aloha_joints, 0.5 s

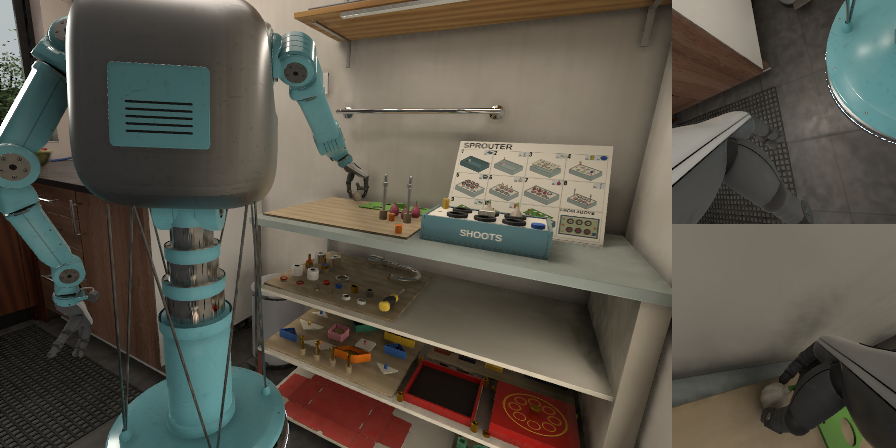R joints 54 20 -11 44 -14 -85 83, 589 -487 794, 0 0 -100, 4 -100 0, 22, tips 15 21 124, 15 73 125, 6 43 74. L joints -17 27 -38 58 -10 -25 49, 28 340 444, -54 17 -83, -84 -1 54, 96, tips 15 12 123, 21 -106 124, 4 -106 125. Torso joints 293. Base. Camera -840 -263 1007, 97 -10 -23, -9 -100 4
[-0.290, 0.476, -0.656, 1.015, -0.178, -0.442, 0.859, 1.00, 0.015, 0.012, 0.123, 0.021, -0.106, 0.124, 0.004, -0.106, 0.125, 0.948, 0.355, -0.198, 0.772, -0.248, -1.475, 1.443, 0.23, 0.015, 0.021, 0.124, 0.015, 0.073, 0.125, 0.006, 0.043, 0.074, 0.293, 0.000, 0.000, 0.000]

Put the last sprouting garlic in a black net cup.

[-0.290, 0.476, -0.656, 1.015, -0.177, -0.442, 0.859, 1.00, 0.015, 0.012, 0.123, 0.021, -0.106, 0.124, 0.004, -0.106, 0.125, 0.948, 0.352, -0.199, 0.757, -0.250, -1.460, 1.450, 0.17, 0.015, 0.026, 0.125, 0.015, 0.068, 0.126, 0.006, 0.043, 0.075, 0.293, 0.000, 0.000, 0.000]
